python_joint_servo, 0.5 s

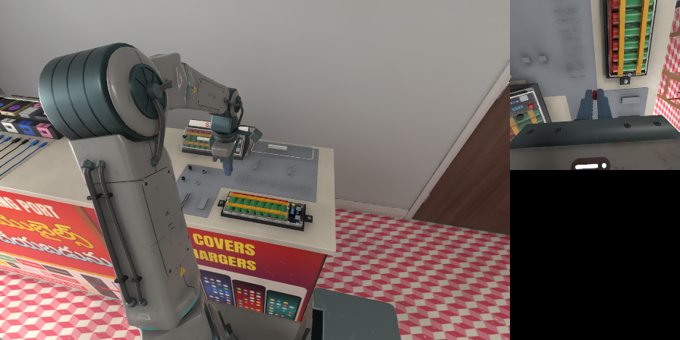R joints 50 21 -37 106 16 58 85, 142 -456 77, 1 1 -100, -1 100 1, 8. Torso joints 563. Base. Head -77 42. Camera -58 69 584, 16 -72 -68, -98 -22 0
arm.servo_j([0.874, 0.374, -0.651, 1.857, 0.283, 1.004, 1.488])
arm.gripper.move(0.008)
torso.move(0.563)
base.move(0.000, 0.000, 0.000)
head.move(-1.351, 0.742)

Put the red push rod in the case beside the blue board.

arm.servo_j([1.032, 0.224, -0.761, 2.062, 0.208, 0.934, 1.229])
arm.gripper.move(0.000)
